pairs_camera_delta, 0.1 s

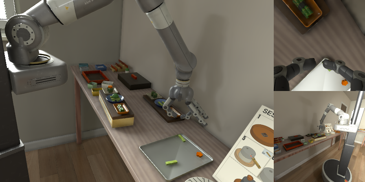R 204 129 990, -1 90 43, 95 15 -29, 15, tips 0 -20 158, 30 125 157, 0 18 160, -30 122 159. Base. Camera 580, 9 -91 -40

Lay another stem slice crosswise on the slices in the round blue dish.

position x=+3 y=+10 z=-12 rotation rx=+0.1 ry=-8.3 rz=-3.7 grip=+1 thumb thumb_x=+0 thumb_y=+0 thumb_z=+0 index index_x=+0 index_y=+0 index_z=+0 middle middle_x=+0 middle_y=+0 middle_z=+0 ring ring_x=+0 ring_y=+3 ring_z=-3 | base forward=+0 left=+0 turn_left=+0.0
